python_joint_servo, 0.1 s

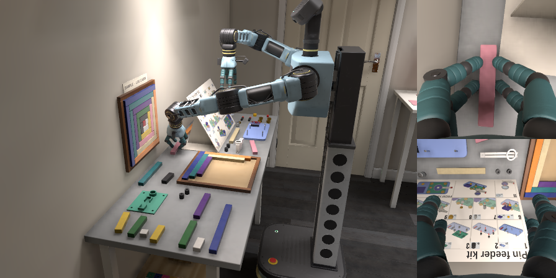R joints 112 26 -88 101 111 -97 -13, 409 -43 305, 0 0 -100, 0 100 0, 112, tips 19 -66 131, 19 66 131, -19 66 131, -19 -66 131. L joints 79 19 -101 48 114 -52 23, 637 88 36, 16 -44 -88, -99 -10 -13, 11, tips 18 15 130, 19 -12 129, -19 -17 131, -19 19 131. Torso joints 695. Base. Camera 93 1489 675, 24 -89 -38, -97 -26 -1
right.servo_j([1.950, 0.449, -1.542, 1.759, 1.943, -1.694, -0.233])
right.gripper.move(0.112)
right.move_thumb(0.019, -0.066, 0.131)
right.move_index(0.019, 0.066, 0.131)
right.move_middle(-0.019, 0.066, 0.131)
right.move_ring(-0.019, -0.066, 0.131)
left.servo_j([1.378, 0.339, -1.768, 0.841, 1.996, -0.907, 0.394])
left.gripper.move(0.011)
left.move_thumb(0.018, 0.015, 0.130)
left.move_index(0.019, -0.012, 0.129)
left.move_middle(-0.019, -0.017, 0.131)
left.move_ring(-0.019, 0.019, 0.131)
torso.move(0.695)
base.move(0.000, 0.000, 0.000)

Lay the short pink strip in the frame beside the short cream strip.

left.servo_j([1.381, 0.346, -1.769, 0.850, 1.994, -0.906, 0.397])
left.gripper.move(0.010)
left.move_middle(-0.019, -0.011, 0.129)
left.move_ring(-0.019, 0.013, 0.130)
